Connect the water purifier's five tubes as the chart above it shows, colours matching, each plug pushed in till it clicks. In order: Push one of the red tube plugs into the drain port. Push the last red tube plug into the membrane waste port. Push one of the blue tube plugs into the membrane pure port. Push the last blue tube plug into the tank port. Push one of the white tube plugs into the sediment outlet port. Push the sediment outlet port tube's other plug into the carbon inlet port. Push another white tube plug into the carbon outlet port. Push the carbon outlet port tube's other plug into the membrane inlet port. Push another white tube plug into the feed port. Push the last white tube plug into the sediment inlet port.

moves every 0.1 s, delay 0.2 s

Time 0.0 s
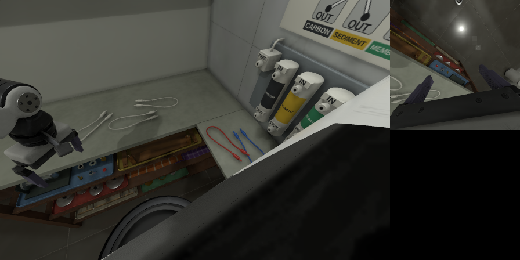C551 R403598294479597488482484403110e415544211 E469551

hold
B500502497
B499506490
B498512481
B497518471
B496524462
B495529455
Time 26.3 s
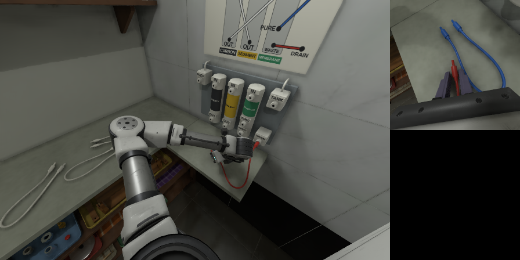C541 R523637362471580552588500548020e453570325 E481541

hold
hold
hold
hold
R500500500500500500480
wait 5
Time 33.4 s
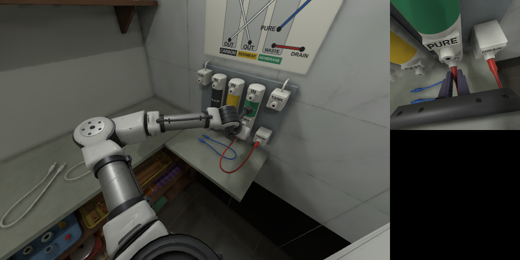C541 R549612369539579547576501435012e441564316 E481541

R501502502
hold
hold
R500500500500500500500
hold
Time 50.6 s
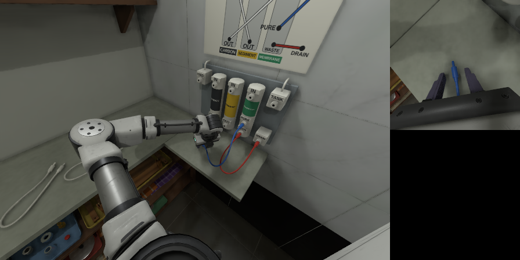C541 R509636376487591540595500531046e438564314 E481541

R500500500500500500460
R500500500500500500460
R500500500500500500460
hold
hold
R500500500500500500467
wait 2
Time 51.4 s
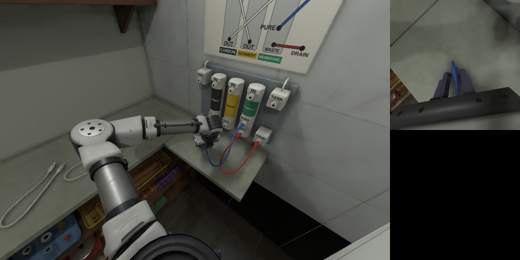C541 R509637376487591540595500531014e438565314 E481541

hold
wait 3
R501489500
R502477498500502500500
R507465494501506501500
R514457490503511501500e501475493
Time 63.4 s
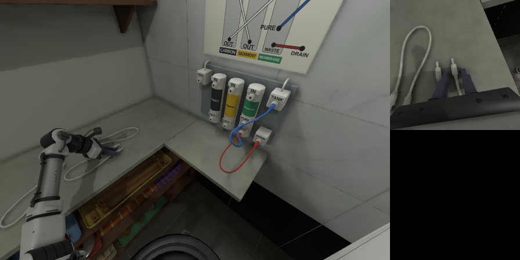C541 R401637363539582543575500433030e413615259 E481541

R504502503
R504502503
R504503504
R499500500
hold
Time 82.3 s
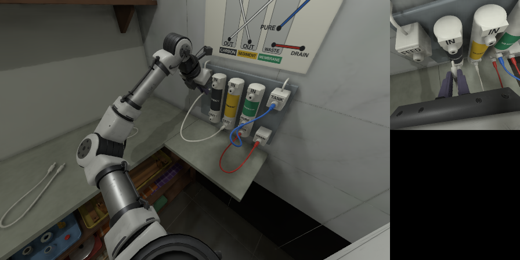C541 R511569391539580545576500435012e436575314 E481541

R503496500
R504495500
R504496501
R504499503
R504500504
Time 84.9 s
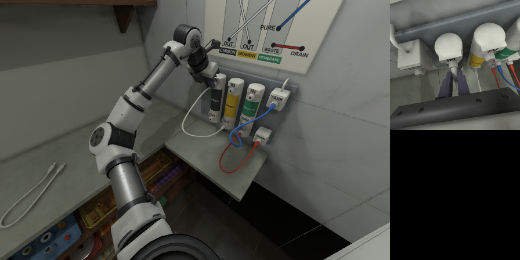C541 R517566396538582544576500435012e443571319 E481541

hold
hold
R500501500500500500522
hold
hold
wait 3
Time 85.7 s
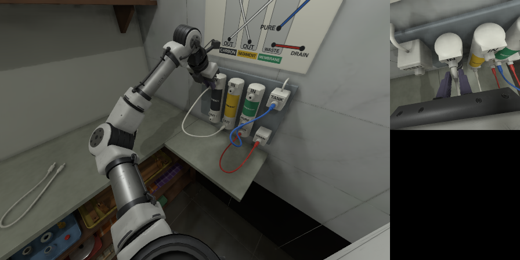C541 R517566396538581544576500435032e443571319 E481541

R497495497
R491487493500499500500
R482480489500496500500
R472479487500492500500
R462486489500486500500e479490481
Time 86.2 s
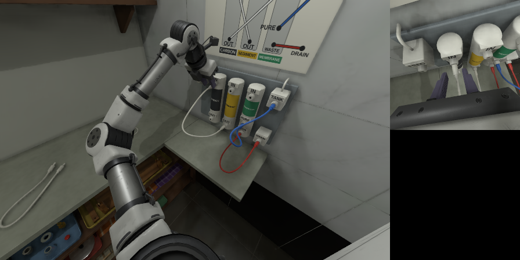C541 R513561393537581545577500437034e441569317 E481541

R452497493500479500500e474495476
R445508497500475500500e473501474
R444518500500473500500
R445524502500472500500
R445526503500472500500
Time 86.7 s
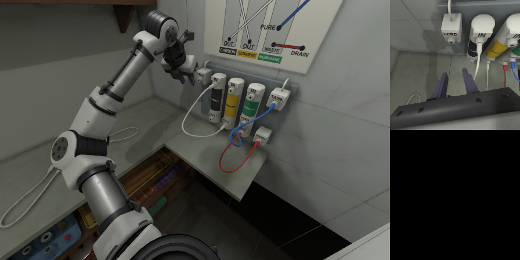C541 R484562390514581557597500477034e428568305 E481541

R445527502500472500500e482510478
R445527502501472500500e485507480
R444528502501472500500
R444530501500472501500
R444530501500471501500
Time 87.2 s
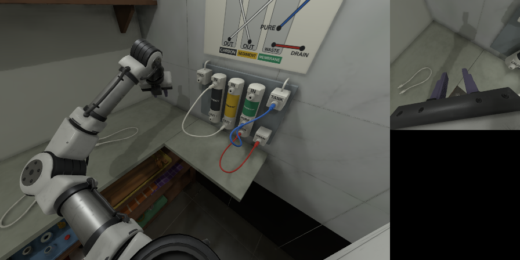C541 R456576391486580558597500525034e419574294 E481541

R445530500500471500500e495508492
R445530500501472500500e495507492
R445530499501472501500e497507497
R447530499500472501500e500507501
R449530500500472501500
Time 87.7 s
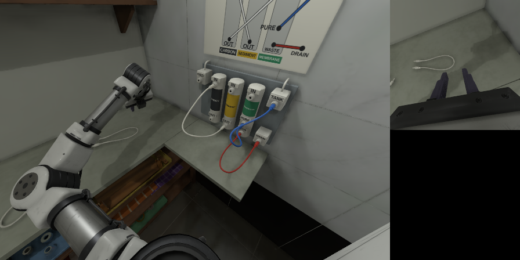C541 R425593390457579543570500571034e416580289 E481541

R450528500500472501500
R451528499500472501500
R452528499500471501500e510503515
R454529499500471501500
R454530499500473501500
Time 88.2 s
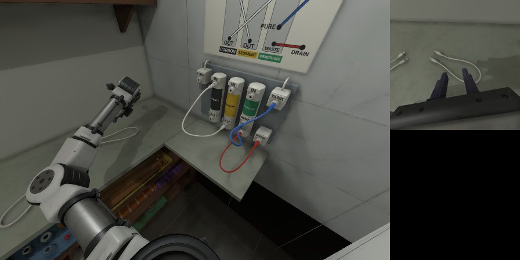C541 R397608389440578514523500597034e419584295 E481541

R455534499499474501500
R459534498500478501500
R467533498500484500500
R476528498500490500500
R486521499500495500500
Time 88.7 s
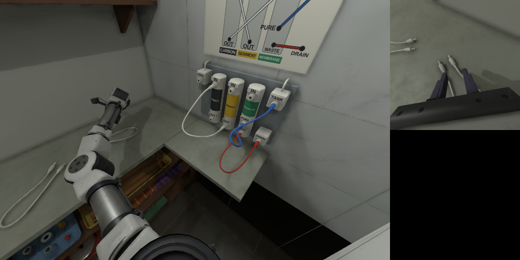C541 R374625388438578486478501598034e431587309 E481541

R493513500
R497505500
hold
R500500501500500500500
hold
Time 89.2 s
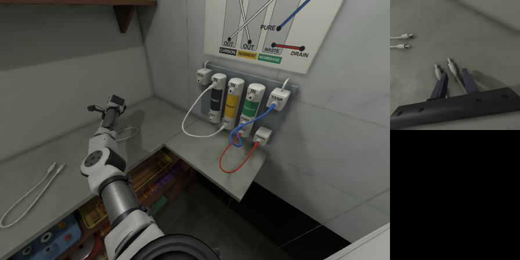C541 R370631387439577483474501597034e434589311 E481541

hold
hold
R500501499
R498502497500499501500
R497502496
R497502496501499501500
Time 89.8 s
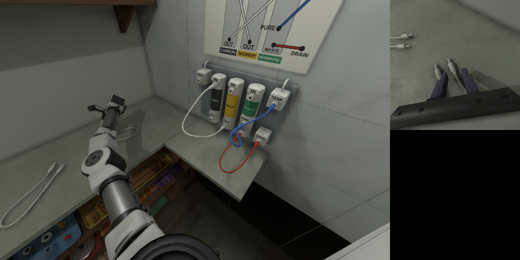C541 R370632387439577483474501596034e434589311 E481541

R497503497
R497504498
R498505499
R498505499
R497505499
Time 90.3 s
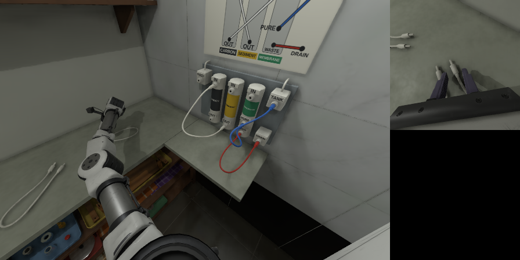C541 R368633385438577483472499596034e432591310 E481541

R497505499
R497504499
R496503499
R495502499
R495502499
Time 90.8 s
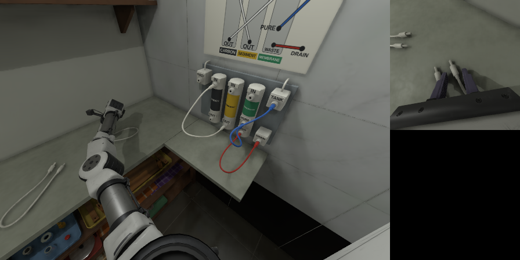C541 R366636385438577483472500596034e432591310 E481541

R494503499
R493504499
R501501500
hold
hold
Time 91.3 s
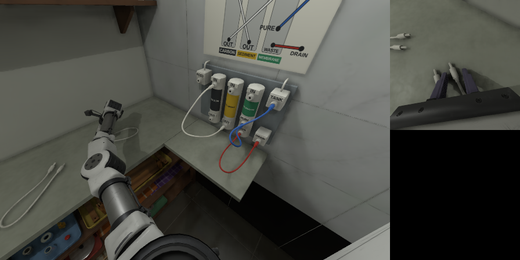C541 R364636385438577483472500596034e433591311 E481541

hold
hold
hold
R501501499500500500466
hold
hold
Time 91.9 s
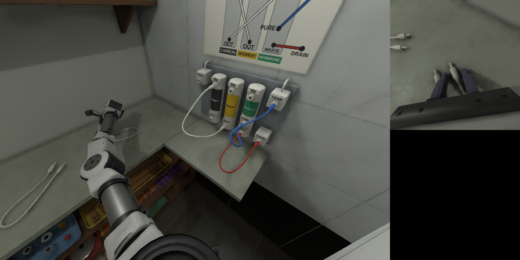C541 R365636385438576483472499596034e433591310 E481541

hold
hold
hold
hold
hold
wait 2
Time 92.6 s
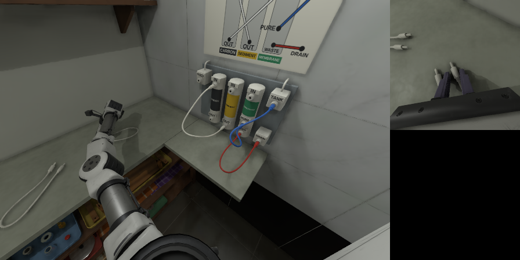C541 R365636384438576482472500596014e432592310 E481541

hold
hold
R503492505500502500500
R507483511501505500500
R516478521502510501500
R524479530504516501500
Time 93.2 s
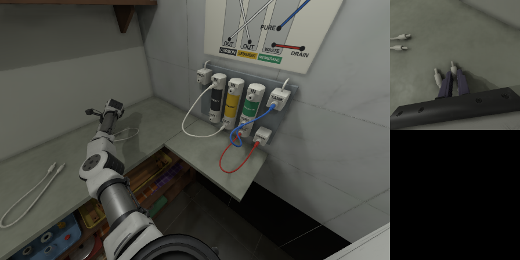C541 R367633387437577485476499597013e432590310 E481541

R530483538504520501500
R532488541505521501500e500497501
R535491543505522501500
R536493543505522500500
R538495543505523499500
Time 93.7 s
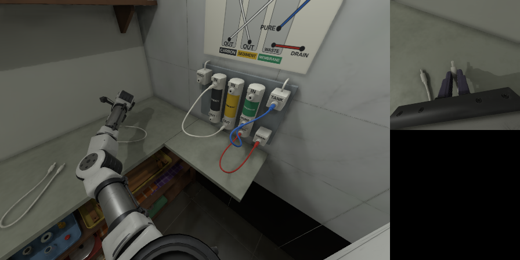C541 R383625407436575514512492599013e432589310 E481541

R539496541505523499500
R542496537505523498500e503501502
R545497534505523498500
R547498531505524497500
R549501528504524496500
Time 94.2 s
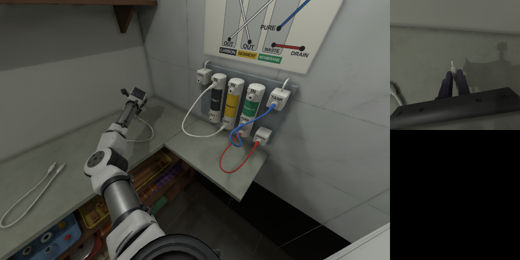C541 R405622429451574546552483584013e435590313 E481541

R551502523504524496500e503508502
R554503519504524496500e502507501
R555504515503523496500
R555506512502523496500
R555506508502522495500
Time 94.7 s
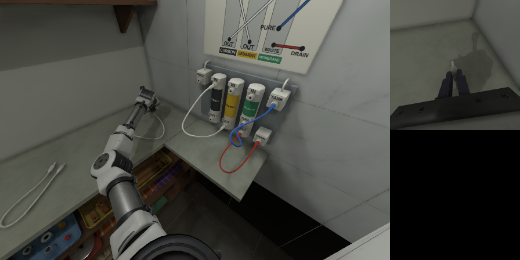C541 R437624442485573567583473548013e438595314 E481541

R556506503501522495500
R557505498501523495500e506510503
R556504493500523495500e505508502
R554502487500523494500e503509500
R553500481500524494500
